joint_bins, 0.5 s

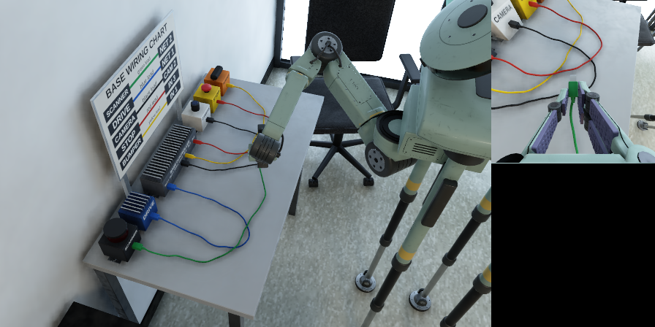R joints 43 116 -95 130 -89 105 153, 615 -7 71, 21 -59 -78, -94 -35 1, 16. Torso joints 600. Base. Camera 350 918 1093, 22 -63 -74, -95 -32 0

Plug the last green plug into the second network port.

110 126 126 123 94 110 74 0 127 128 128 128
